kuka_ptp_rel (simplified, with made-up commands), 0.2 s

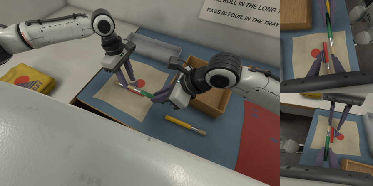R joints 66 27 -78 113 71 -69 -2, 385 59 83, 5 50 -86, 99 -10 0, 17. L joints 66 55 -73 108 87 -80 -46, 427 195 60, -2 -26 -97, -99 10 0, 42. Torso joints 375. Base. Head 22 58. Camera 134 25 509, 49 20 -85, 37 -93 0

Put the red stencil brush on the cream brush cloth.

R: PTP_REL {A1 -0.33, A2 -5.83, A3 -1.25, A4 -4.59, A5 -2.32, A6 0.34, A7 1.34}
R: GRIP(14.1)
L: PTP_REL {A1 -0.60, A2 3.91, A3 1.63, A4 -0.50, A5 2.96, A6 0.23, A7 -4.57}
L: GRIP(49.9)
